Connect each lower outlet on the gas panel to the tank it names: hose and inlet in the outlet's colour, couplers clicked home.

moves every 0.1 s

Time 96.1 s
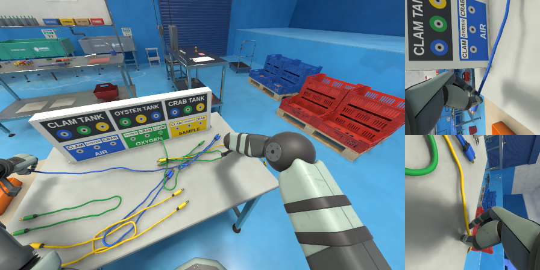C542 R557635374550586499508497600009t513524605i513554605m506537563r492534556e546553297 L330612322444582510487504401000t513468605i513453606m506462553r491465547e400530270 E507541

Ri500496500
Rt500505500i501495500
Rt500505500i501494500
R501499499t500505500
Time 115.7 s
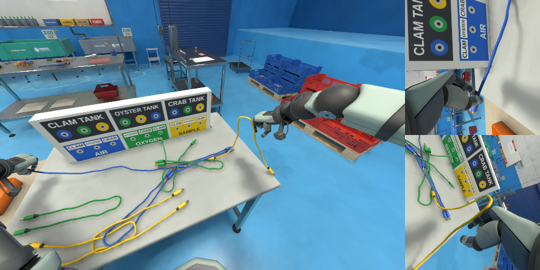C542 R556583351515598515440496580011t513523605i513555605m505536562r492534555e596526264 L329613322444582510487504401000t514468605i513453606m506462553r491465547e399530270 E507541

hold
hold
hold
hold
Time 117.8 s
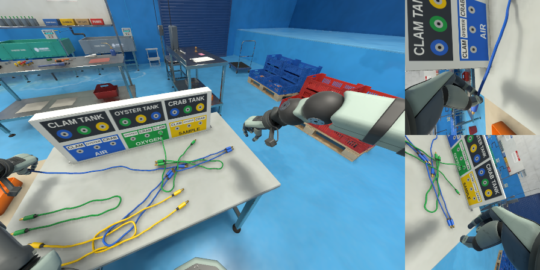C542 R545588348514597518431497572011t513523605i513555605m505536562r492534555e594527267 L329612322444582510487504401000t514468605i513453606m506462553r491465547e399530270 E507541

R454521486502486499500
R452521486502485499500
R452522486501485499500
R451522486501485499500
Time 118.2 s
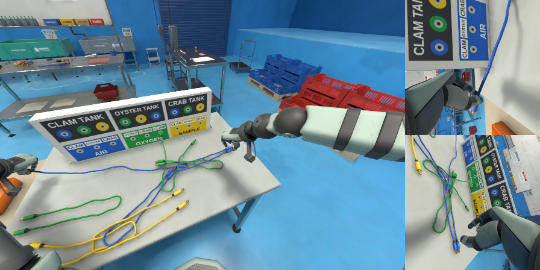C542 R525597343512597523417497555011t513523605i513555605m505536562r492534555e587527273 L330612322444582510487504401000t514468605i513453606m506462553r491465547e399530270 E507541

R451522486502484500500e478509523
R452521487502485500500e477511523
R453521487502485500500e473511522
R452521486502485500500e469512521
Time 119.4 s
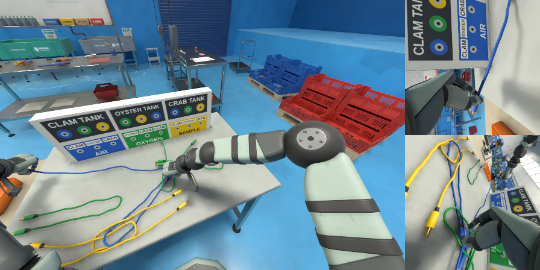C542 R468626329496594533400497497011t513523605i513555605m505536562r492534555e551544294 L330613322444582510487504401000t514468605i513453606m506462553r491465547e400530270 E507541

R496510497501498500500
R499506498
hold
hold
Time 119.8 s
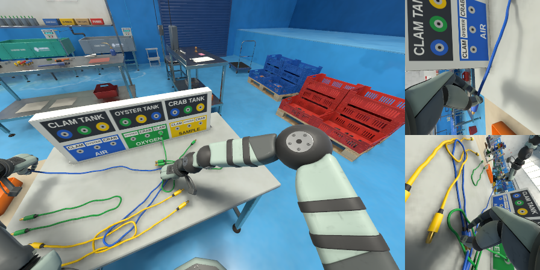C542 R466629328495594534400497495011t513523605i513555605m505536562r492534555e549546295 L330613322444582510487504401000t514468605i513453606m506462553r491465547e400530270 E507541

hold
R501501500
R501503500
R502507500
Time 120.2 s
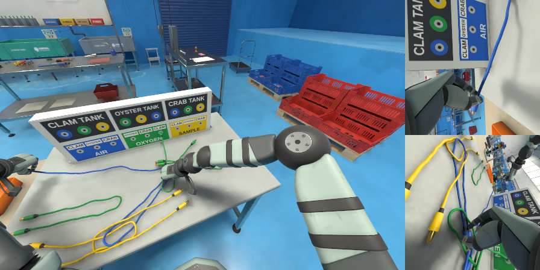C542 R467630329495594534400497495011t513523605i513555605m505536562r492534555e549547295 L330613322444582510487504401000t514468605i513453606m506462553r491465547e400530270 E507541

R502509500
R501511500
R501510500
R501507500
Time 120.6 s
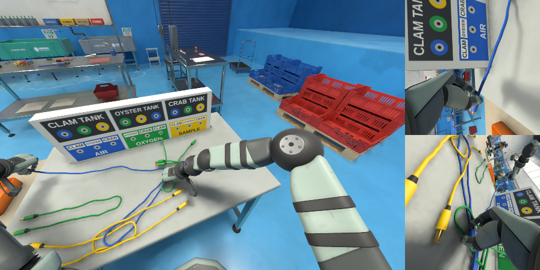C542 R467635329495594534400497495011t513523605i513555605m505536562r492534555e548550296 L330613322444582510487504401000t514468605i513453606m506462553r491465547e400530270 E507541

R501504500
hold
R501500499
Rt500502500i500498500
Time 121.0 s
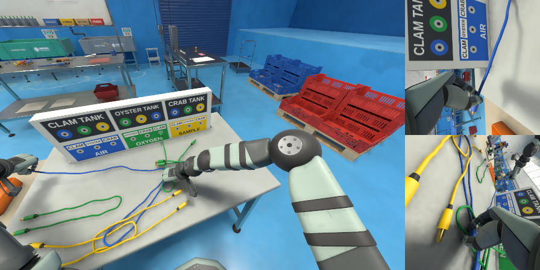C542 R467636329495594534400497495010t513523605i513555605m505536562r492534555e548551296 L330613322444582510487504401000t514468605i513453606m506462553r491465547e400530270 E507541

Rt500505500i500495500
hold
Rt500505500i500495500
Rt501505500i501495500
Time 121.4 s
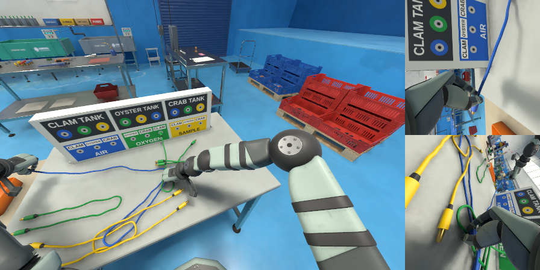C542 R467636329495594534400497495003t512527605i513550606m505536562r492534555e548551296 L330613322444582510487504401000t514468605i513453606m506462553r491465547e400530270 E507541

Rt501505500i501495500
Rt501506500i501494500
Rt501506500i501495500
Rt501507499i501494498
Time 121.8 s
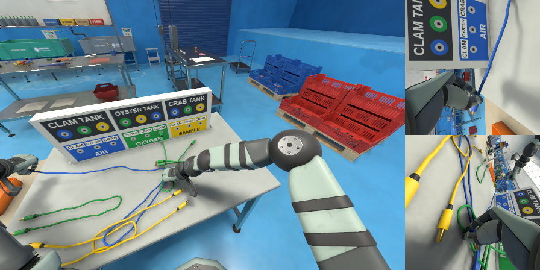C542 R467636329495594534400497495000t512530606i514546606m505536562r492534555e548551296 L330613322444582510487504401000t514468605i513453606m506462553r491465547e400530270 E507541

Rt501509499i501493498
Ri500495499
Rt502514495i502486495m500500499r500500499
Rt503523491i504477490m500500497r500500497
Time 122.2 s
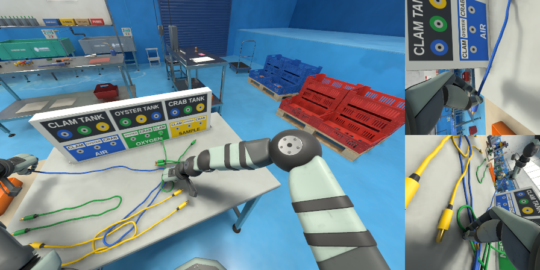C542 R467636329495594534400497495000t512531606i514545606m505536562r492534555e548551296 L330613322444582510487504401000t514468605i513453606m506462553r491465547e400530270 E507541

Rt504529487i505473487
Ri505474487m500500497
Rm500500497r500500498
Rr500500498
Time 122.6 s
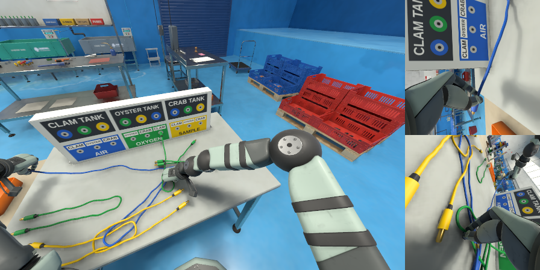C542 R467636329495594534400497495000t512531606i514545606m505537558r492534552e548551296 L330613322444582510487504401000t514468605i513453606m506462553r491465547e400530270 E507541

Rm500500497r500500498
Rr500500498
Rm501500498r500500498
Rm501500498r500501498
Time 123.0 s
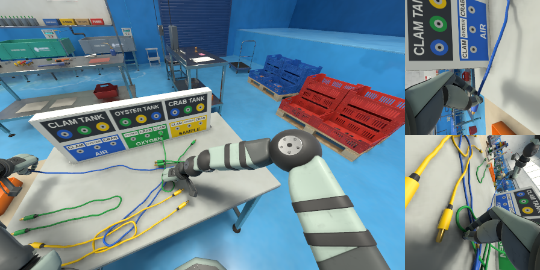C542 R467636329495594534400497495000t512531606i514545606m505537555r492534549e548551296 L330613322444582510487504401000t514468605i513453606m506462553r491465547e400530270 E507541

Rr500501498
R501498500500499500500m500501498
R502495500r500501499
R503490500500499501500t503526489i505476489
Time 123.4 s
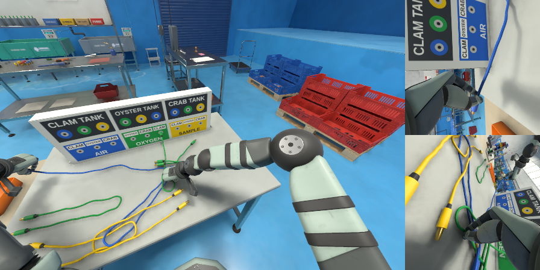C542 R467635329495594534400497494000t512531606i514545606m506537553r492535547e548550296 L330613322444582510487504401000t514468605i513453606m506462553r491465547e400530270 E507541

R505485500500498501500t502520493i503482493r500501499
R509483501500496500500t502516494i503485494r500501499e510494498
R513483503500495500500
R518486504500494500500 L499497498
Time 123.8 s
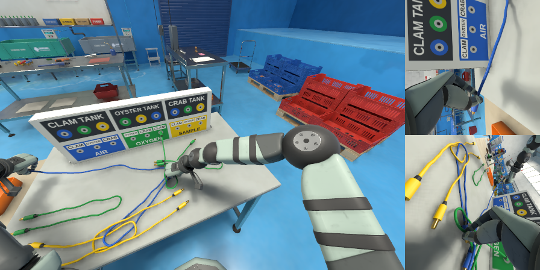C542 R471628331493594533401496489000t512530606i514544606m506538553r492536546e553547295 L330612322444582510487504401000t514468605i513453606m506462553r491465547e400530270 E507541

R523489505500492500500 L497495496500499501500
R528492506500491500500i502487495 L495494494500499502500
R531494507500491500500 L493492494500498503500
R531495507500490500500 L491491493501498503500
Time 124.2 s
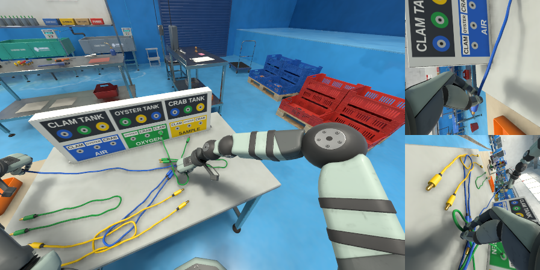C542 R483625334489594532403497476000t516529606i521543606m506538553r492536546e562544294 L327610321442581509489503401000t514468605i513453606m506462553r491465547e400529269 E507541

R531495507500490500500 L491491492501498503500
R528495506500491500500i495488495 L492492492500498502500
R524496505500493500500 L493492493500498502500
R518497504500495500500 L495493495
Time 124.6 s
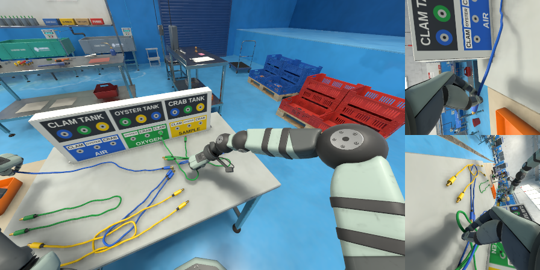C542 R493624337485594530407497464000t512529606i514543605m506538553r492536546e568544293 L323607318439579508492503400000t514468605i513453606m506462553r491465547e400529268 E507541

R512498502500497500500 L497495497
R506499500500498500500 L499498498500500501500
R503499499
R501499499
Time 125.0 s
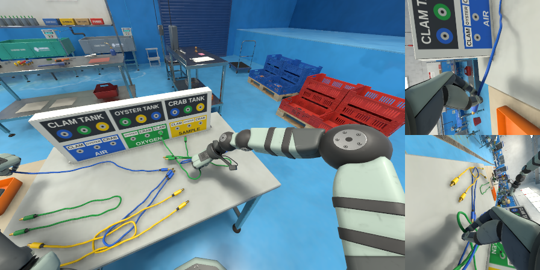C542 R495623337484594530408497462000t512529606i514544605m506538553r492536546e570544292 L322606317438578508492503400000t514468605i513453606m506462553r491465547e400529268 E507541

hold
hold
hold
R502501496
R504504493501499500500
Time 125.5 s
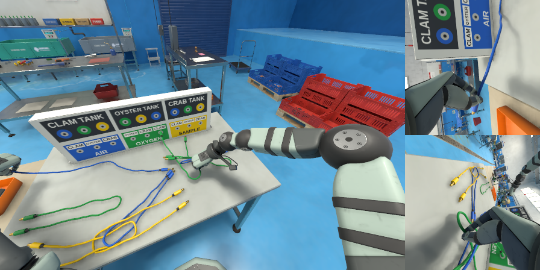C542 R495624337484594530408497462000t512529606i514544606m506538553r492536546e570544292 L322606317438578508492503400000t514468605i513453606m506462553r491465547e400529268 E507541

R508507488501498500500
R510510484500497501500
R511513484500497501500e511507500
R511515484e510508501
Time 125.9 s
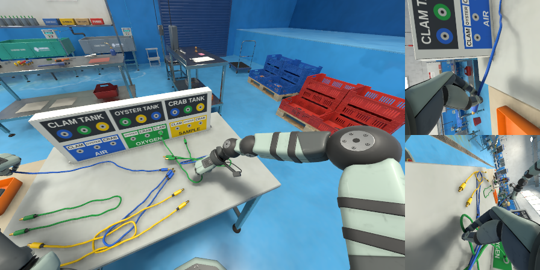C542 R499628332483594530409496459000t512529606i514544606m506538553r492536546e574545292 L322606317438578508492503400000t514468605i513453606m506462553r491465547e400529268 E507541

R508516487500499500500t502521493i503484493
R506516491t502523492i503482492
R504513494500499500500t503525491i504479491
R503508496t503526490i504476489
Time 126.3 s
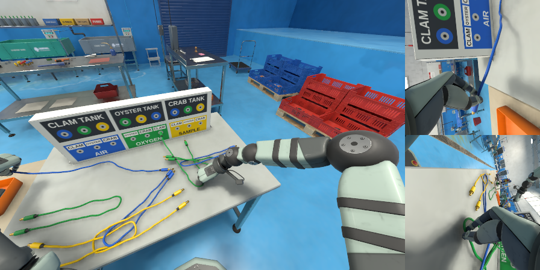C542 R501635328482594530410496458000t512531606i514546606m506538553r492536546e576548292 L322607317438578508492503400000t514468605i513453606m506462553r491465547e400529268 E507541

Rt504527488i505473487
Rt503529487i505473486
hold
hold
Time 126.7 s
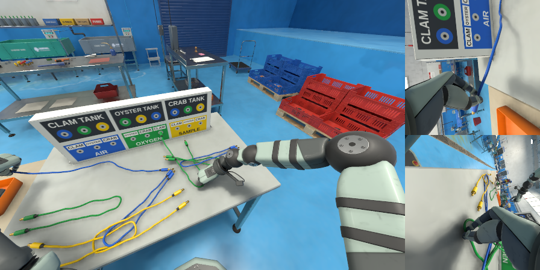C542 R501636328482594530410496457000t512532606i514546606m506538553r492536546e576548293 L322606317438578508492503400000t514468605i513453606m506462553r491465547e400529268 E507541

Rt504528487
hold
Rt503524490i504476489m500500501r500500501 L502499499501501500500
Rt502509496i502491496m500499504r500499504 L503499500501502500500
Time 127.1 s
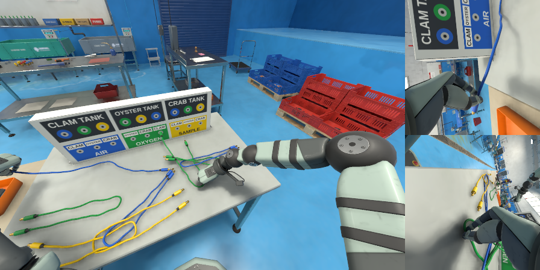C542 R501636328482594530410496457000t512532606i514546606m506538553r492536547e576548292 L323606318438578508491504400000t514468605i513453606m506462553r491465547e400529268 E507541

Rt501494499i499507499m500498507r500498505 L507501502500505500500
Rt501490499i499511499m500500505r500497506 L511502504500510500500e498507506
Rt500488499i498511498m500500505r500499506 L516504507501514500500e496510507
Rt500492500i499509499m500500502 L519506509501518500500
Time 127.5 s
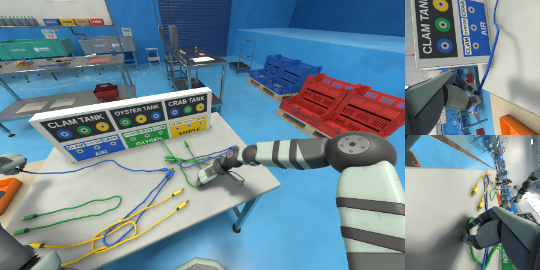C542 R501636328482594530410496457010t513524605i513556605m506537560r492533554e576548293 L326608320440578516479504402000t514468605i513453606m506462553r491465547e399531269 E507541

R501497499t500497500i499506499m499500502 L522507511501521500500
R500494499m499500502 L523507511501522500500
R501487499i500501500 L524507512501523499500
R502480499t500502500 L525508512501523499500
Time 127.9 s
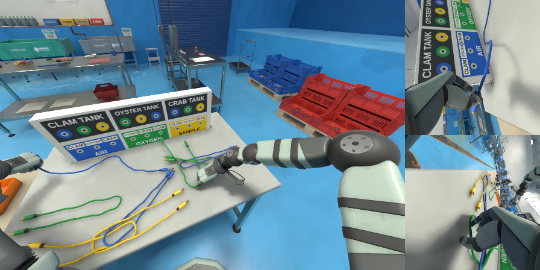C542 R501633328482594530410496457017t513520605i512563604m505536562r492534556e576547292 L336611326449578535449505414000t514468605i513453606m506462553r491465547e394536268 E507541

R506473498500503500500t500503500i501498501 L524508512501523500500
R511468498499507500500t500502500i501496501 L524508513501523500500
R521465498499513499500 L524507513501523499500
R531464498498518499500i500494500 L524508512501523499500
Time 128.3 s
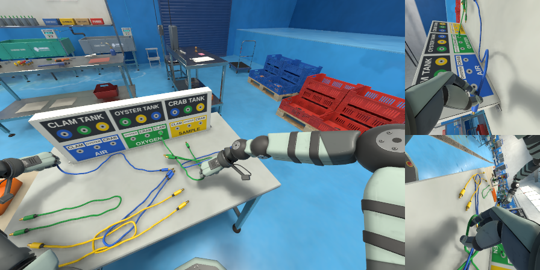C542 R506621328486594531406497467014t513523605i513561606m505536563r492534556e582538285 L346615333464578551424507436000t514468605i513453606m506462553r491465547e389544268 E507541

R539463498498523500500t500502499i500496499e533480467 L522508511501521499500e485527494
R543463498498526499500t500510497i501489497m500500498r500500498e533482463 L519509509501518499500e487526492
R544462498498527499500t500499500i500498500m500501500r500499500 L515507507501514499500e489524493
R544462498497527499500t500505499i501493499m500500499r500500499 L510508505500510500500e493519496
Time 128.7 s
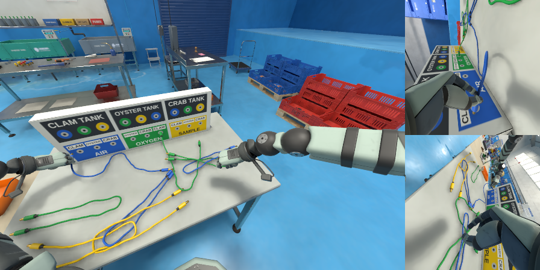C542 R524605328498595531400497503005t513528603i513554604m505536561r492534555e595530270 L354620338480578559409508459000t514468605i513453606m506462553r491465547e383555265 E507541

R544463498497527499500t501511496i502487496m500500498r500500498 L506506503500505500500
R545466498497527499500t500497501i500501501m500500501r500500501 L504504500500502500500
R545468499498527500500r500500501 L502501499
R546471499498528500500
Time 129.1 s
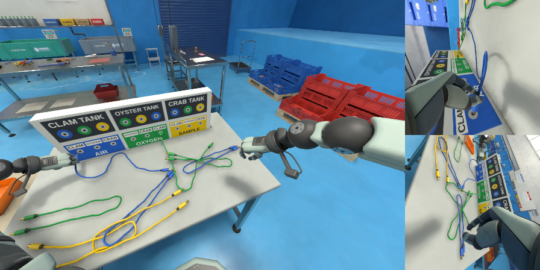C542 R543590327509596525409497542004t513527604i514552605m505536562r492534555e603525253 L356622339483578560407508463000t514468605i513453606m506462553r491465547e382558265 E507541

R545474499498527500500i499504500e510500475 L501499499
R545475499498527500500e514508482
R545476499498527501500e514512489
R545476499498528501500e512511494
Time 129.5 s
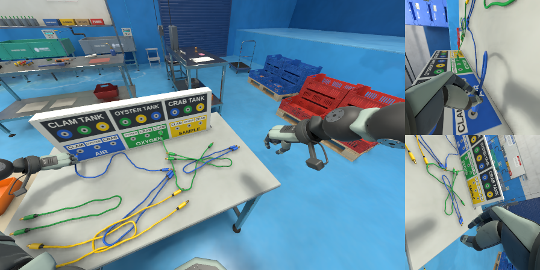C542 R562580327516597517433498574010t513524604i513556605m505537563r492534555e609528244 L356622339483578560407508463000t514468605i513453606m506462553r491465547e382558265 E507541

R543478499498526501500e508509499
R538480499498523500500e503504501
R529485499499518500500
R520490499499512500500
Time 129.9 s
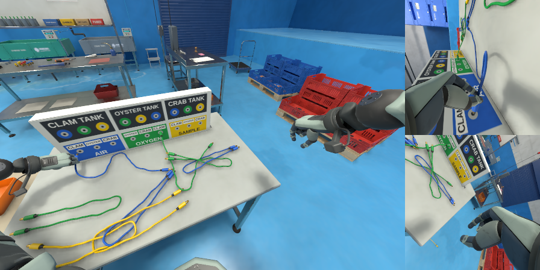C542 R578572327519598509462499592010t513523605i513556605m505537563r492534555e611530243 L356622339483578560407508463000t514468605i513453606m506462553r491465547e382558265 E507541

R512494498499507499500
hold
hold
hold
hold
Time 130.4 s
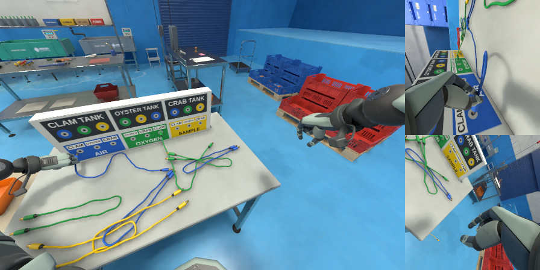C542 R581570326520598506467500595010t513523605i513556605m505537563r492534555e610529243 L356622339483578560407508463000t514468605i513453606m506462553r491465547e382558265 E507541

hold
R501500500
hold
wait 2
L502499501
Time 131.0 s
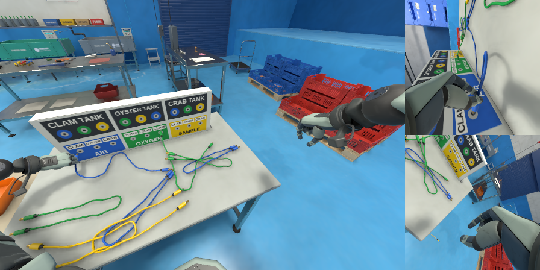C542 R581570327520598506467501594010t513523605i513556605m505537563r492534555e610529243 L356622339483578560407508463000t514468605i513453606m506462553r491465547e382558265 E507541

L502499503
L502499505
L503499506
L503499505
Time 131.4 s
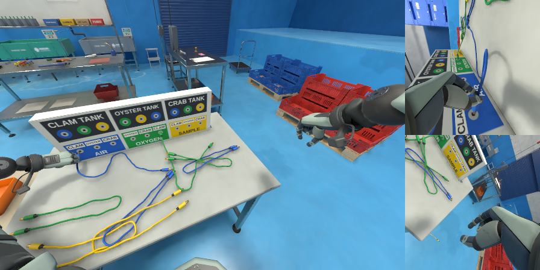C542 R581570327520598506467501594010t513523605i513556605m505537563r492534555e610529243 L356622341483578560407508463000t514468605i513453606m506462553r491465547e382559266 E507541

L502499503
hold
hold
hold
L500498500
